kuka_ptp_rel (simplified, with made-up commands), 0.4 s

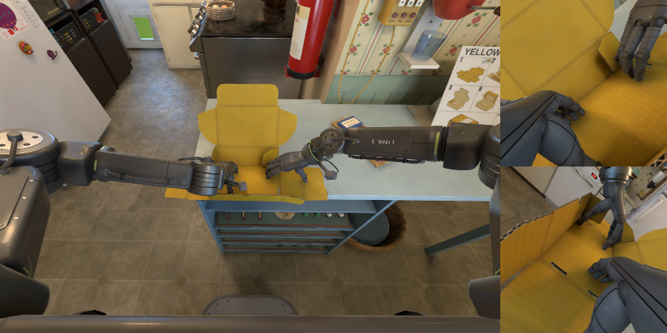R joints 91 43 -120 96 -56 31 122, 501 -115 807, 1 2 -100, 11 99 2, 81, tips 15 -21 97, 17 99 98, 4 99 99, -11 100 96, -24 100 76. L joints 81 37 -110 119 29 -64 100, 481 55 814, 1 -14 -99, -100 9 -2, 75, tips 13 5 105, 18 -83 105, 4 -83 104, -11 -84 102, -23 -81 89. Torso joints 680. Base. Head 0 52. Camera 143 1 1344, 60 0 -80, 0 -100 0

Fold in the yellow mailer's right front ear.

R: PTP_REL {A1 2.63, A2 1.02, A3 -1.09, A4 1.62, A5 -0.66, A6 -0.49, A7 3.37}
L: PTP_REL {A1 0.04, A2 -0.02, A3 0.01, A4 -0.08, A5 0.11, A6 0.06, A7 -0.07}
L: GRIP(76.0)
L: SET_thumb({thumb_x 0.0, thumb_y -0.4, thumb_z -1.5})
L: SET_middle({middle_x 0.3, middle_y -1.7, middle_z 1.4})
